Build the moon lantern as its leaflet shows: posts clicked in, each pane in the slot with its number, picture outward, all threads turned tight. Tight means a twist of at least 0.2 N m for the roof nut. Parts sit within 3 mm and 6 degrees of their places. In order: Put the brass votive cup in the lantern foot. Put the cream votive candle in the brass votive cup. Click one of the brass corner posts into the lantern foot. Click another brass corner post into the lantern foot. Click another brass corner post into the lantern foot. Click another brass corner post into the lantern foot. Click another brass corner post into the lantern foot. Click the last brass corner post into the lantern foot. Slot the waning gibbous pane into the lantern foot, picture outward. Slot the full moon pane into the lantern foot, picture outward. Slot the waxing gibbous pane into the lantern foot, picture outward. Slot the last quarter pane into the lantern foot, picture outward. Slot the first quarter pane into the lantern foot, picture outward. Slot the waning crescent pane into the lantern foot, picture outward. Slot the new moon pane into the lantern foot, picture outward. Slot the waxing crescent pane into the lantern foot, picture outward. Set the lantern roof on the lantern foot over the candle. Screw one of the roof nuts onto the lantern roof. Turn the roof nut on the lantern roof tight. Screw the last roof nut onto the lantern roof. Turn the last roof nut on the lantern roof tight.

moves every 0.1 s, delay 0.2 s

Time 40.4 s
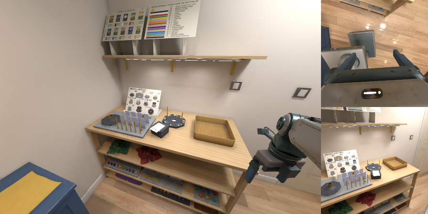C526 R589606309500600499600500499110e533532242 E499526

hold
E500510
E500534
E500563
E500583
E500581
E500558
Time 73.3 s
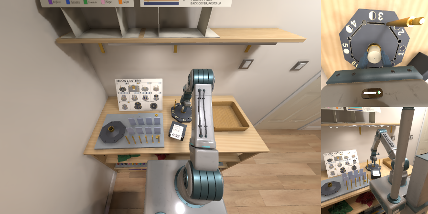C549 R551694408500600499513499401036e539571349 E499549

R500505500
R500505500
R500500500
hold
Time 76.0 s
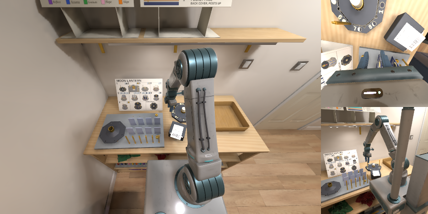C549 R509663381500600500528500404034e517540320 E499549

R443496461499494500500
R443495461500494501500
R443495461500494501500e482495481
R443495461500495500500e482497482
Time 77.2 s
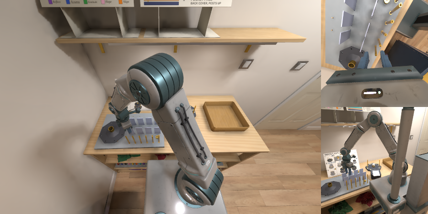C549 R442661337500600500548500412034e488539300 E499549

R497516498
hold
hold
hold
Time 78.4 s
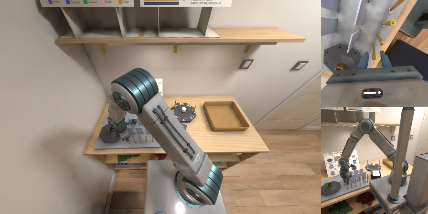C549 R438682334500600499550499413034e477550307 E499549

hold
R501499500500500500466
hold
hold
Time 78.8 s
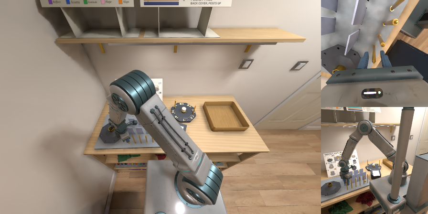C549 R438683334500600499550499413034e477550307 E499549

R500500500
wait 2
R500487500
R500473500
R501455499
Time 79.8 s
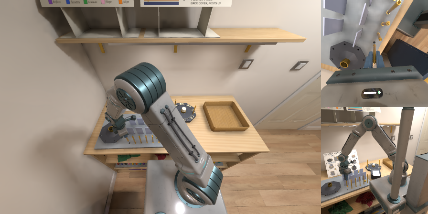C549 R438664334500600500550500413009e488538298 E499549

R540464525499500500500
R550481532
R554493535
R554502536
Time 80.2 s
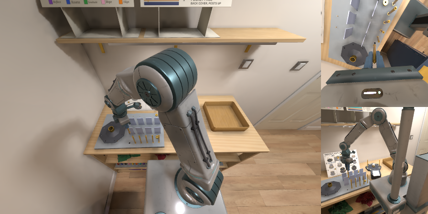C549 R450645341500600499550499413009e502531295 E499549

R554504537
R555506538
R555506537
R554506538
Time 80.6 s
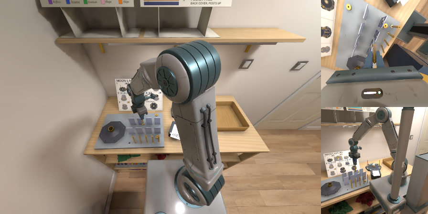C549 R472645356500600499550499413009e509531300 E499549

R553506538e517505522
R553506539
R553506539501500500500
R552506539
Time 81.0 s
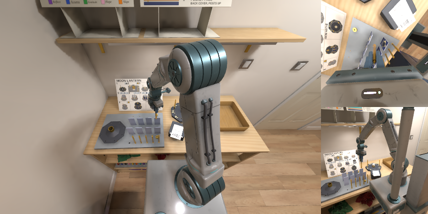C549 R494648371500600499550499413009e516533309 E499549

R552505540
R551505541
R551506542
R549506542
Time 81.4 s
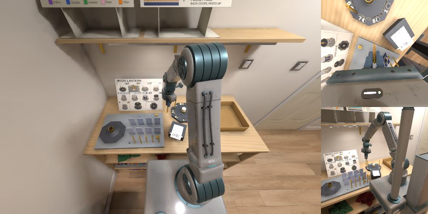C549 R516651387499600499550500413009e523538319 E499549

R548506543
R547506544
R546508545
R544513546
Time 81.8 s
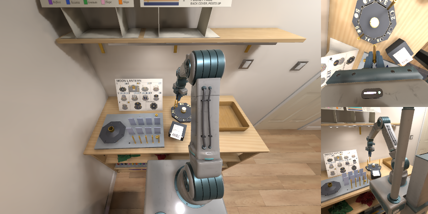C549 R536654404499600499550500413009e532548332 E499549

R540520544500499499500
R532529538
R523535529
R513536518
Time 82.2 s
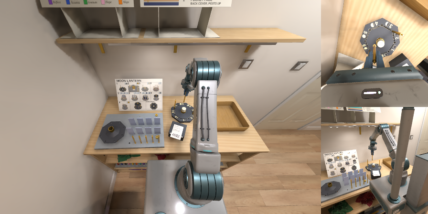C549 R556662423499600498550499414009e540566346 E499549

R506532509
R501524503
R500516501
R499508500
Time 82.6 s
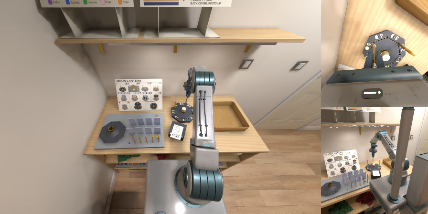C549 R560674428499600499550499413009e543577352 E499549

hold
hold
hold
hold
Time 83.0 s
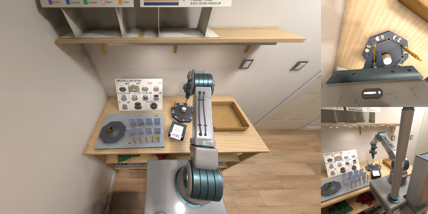C549 R560677428499600499550500413009e543578352 E499549

R501501500
R501502501
R501503501
R500504501
R500505500
R500506500
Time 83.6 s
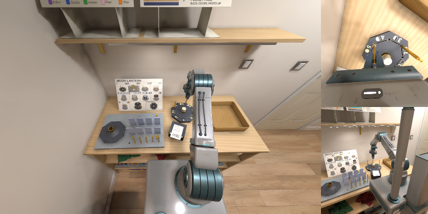C549 R560678429499600499550499413009e543580353 E499549

R500506500
R500505500
R500505500
R500505500
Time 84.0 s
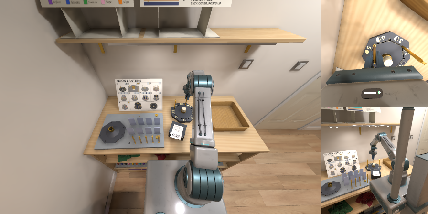C549 R560681429499600499550500413009e543581353 E499549

R500506500
R500505500
R500506499
R500509500
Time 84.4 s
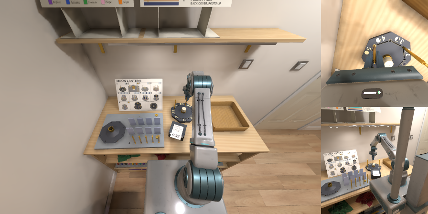C549 R560683429499600499550500413009e543582354 E499549

R500511500
R500513500
R500500500
hold
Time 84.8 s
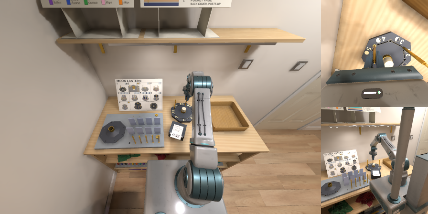C549 R560683429499600499550500413009e543583354 E499549

hold
hold
hold
hold
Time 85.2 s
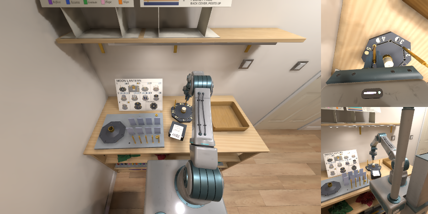C549 R560683429499600499550500413009e543582354 E499549

R500500500500500500517
hold
hold
hold
R500494499
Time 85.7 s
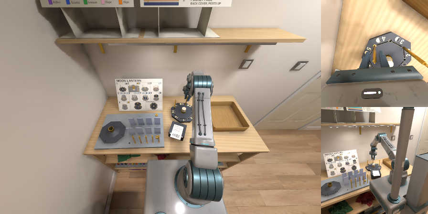C549 R560683429499600499550500413026e543582353 E499549

R500482499
R495469495
R484461486
R471463475
R461475465
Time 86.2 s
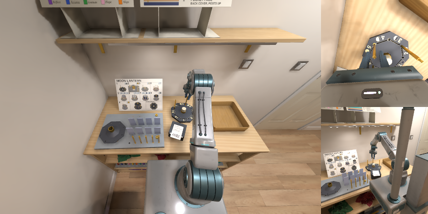C549 R559674427499600499550500413026e541573350 E499549

R455488459500500500508
R452495457
R451496457
R452496457
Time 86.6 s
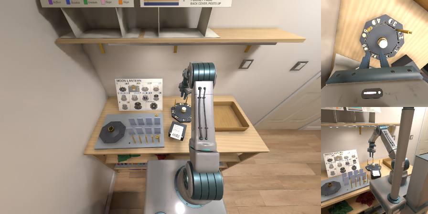C549 R542665413500600500550500414034e531556339 E499549

R452496457
R452497457
R451497457
R451496457
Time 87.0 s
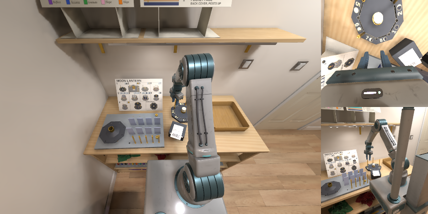C549 R522664396500600500551500414034e521546328 E499549

R451496457
R451496457
R451496457
R451496457
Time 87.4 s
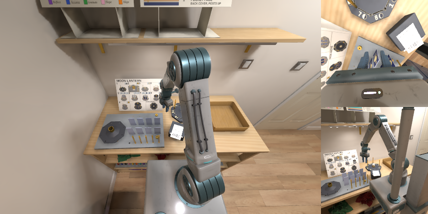C549 R499662377500600500551500414034e512539317 E499549

R451496457
R451497457
R451496457
R451496456499500501500
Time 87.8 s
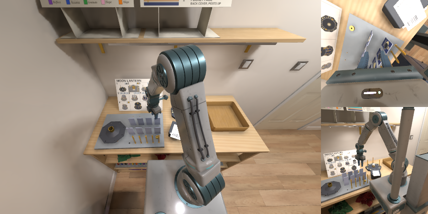C549 R481660362500600500551500414034e504535307 E499549

R453497457
R455500459
R460507465
R468516472
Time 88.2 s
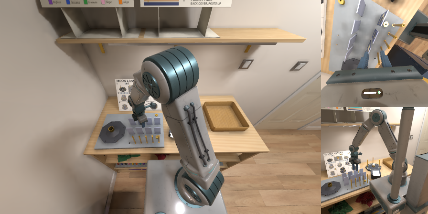C549 R461659344500600499551499414034e497534298 E499549

R479522482500500500500
R490523491
R497517497
R500509500
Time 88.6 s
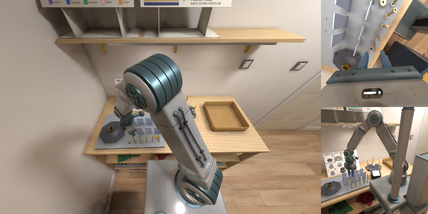C549 R449666334501600499551499414034e488538298 E499549

hold
hold
hold
R500510500
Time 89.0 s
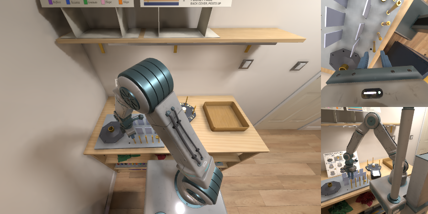C549 R449669334500600499551499414034e487539299 E499549

R500521500
R500527500
R500526500
R501522500
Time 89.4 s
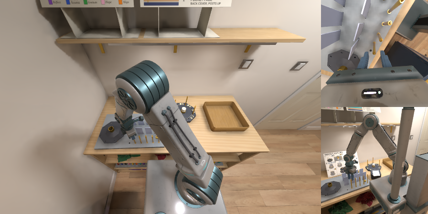C549 R449676334500600499551499414034e484543302 E499549

R500516500
R500509500
hold
hold
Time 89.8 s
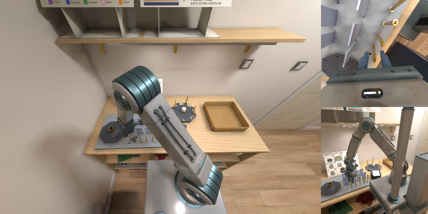C549 R449683334500600499551499414034e480547305 E499549

R500499500500500500466
hold
hold
hold
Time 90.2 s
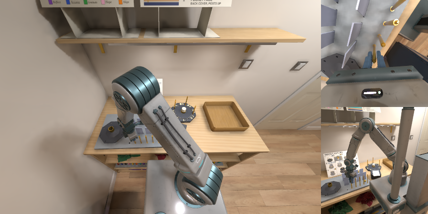C549 R449683334500600499551499414009e480547305 E499549

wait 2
R500487500
R500473500
R501456499e525476484
R502446501
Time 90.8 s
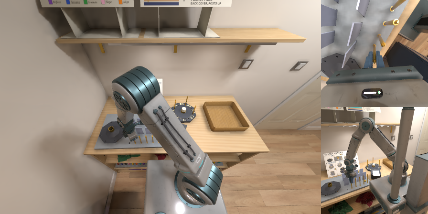C549 R449680334500600499551499414009e482544302 E499549

R504439510
R506441519
R512452534
R517465548
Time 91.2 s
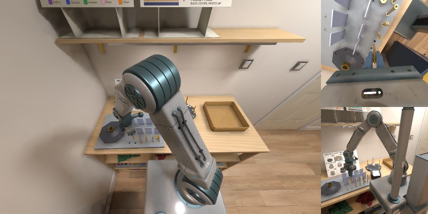C549 R450658337500600500551500414009e495534295 E499549

R521479557
R523490559
R525499559
R526504560
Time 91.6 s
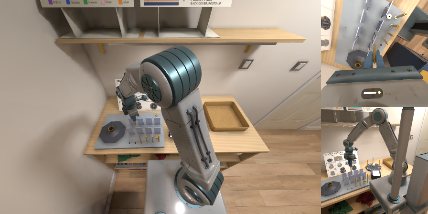C549 R457645356500600499551499414009e500534301 E499549

R528507559
R530509557
R533509555
R535509554
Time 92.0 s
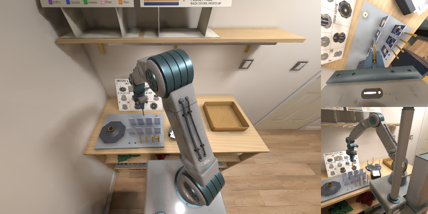C549 R468647380500600499551499414009e501541315 E499549

R537509552
R540510550
R543509547
R546509544
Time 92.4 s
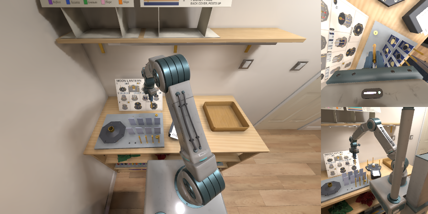C549 R483651402500600499550499414009e506551329 E499549

R549509540
R553510536500499500500
R556510531
R559510525
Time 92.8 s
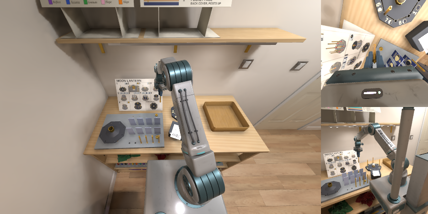C549 R506655421499600499551499414009e515561341 E499549

R560511518
R560515513
R553522507
R542528503
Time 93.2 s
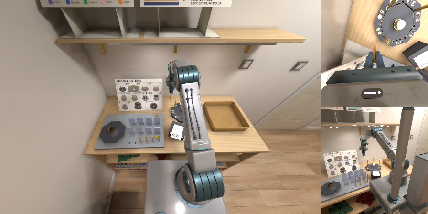C549 R527660428499600499551499414009e527568347 E499549

R526530500
R513529500
R505524500
R501516500
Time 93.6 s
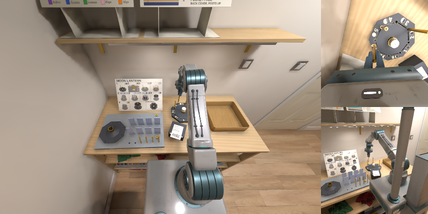C549 R542671429499600499551500414009e533575351 E499549

R500508500
hold
hold
hold
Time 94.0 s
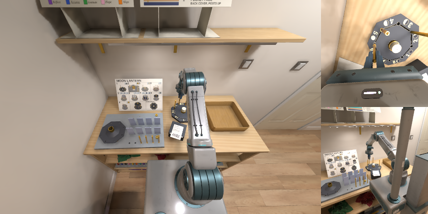C549 R543677429499600499551500414009e533577352 E499549

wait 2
R500501500
R500503500
R500504500
R500505500
R500505500
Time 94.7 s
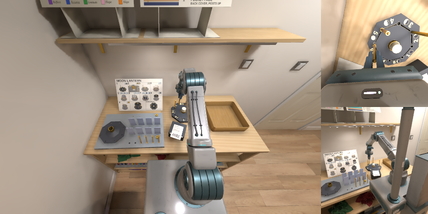C549 R543678429499600499551500414009e533577352 E499549

R500506500
R500506500
R500506499
R500505499
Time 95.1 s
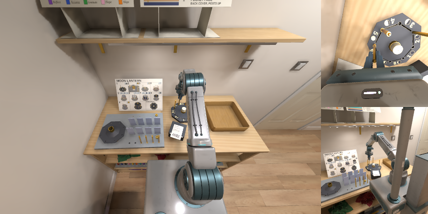C549 R543681429499600499551500414009e533579353 E499549

R500505500
R500505500
R500505500
R500507500
